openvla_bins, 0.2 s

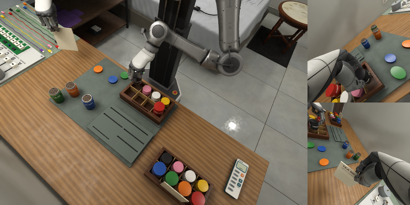R -476 -363 805, -10 52 85, 7 86 -51, 0, tips 18 46 133, 25 60 134, 7 58 132, -11 43 71. L -81 -134 817, -10 51 85, 66 -61 44, 35, tips 14 -23 134, 26 -75 135, 7 -75 135, -11 -47 60. Base. Camera 770, 10 -51 -85

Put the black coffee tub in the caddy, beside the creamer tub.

128 128 128 128 128 128 0 128 128 128 128 128 128 128 128 128 128 128 128 130 134 138 128 128 128 50 128 128 128 128 128 128 128 128 128 128 128 128 128 128 128
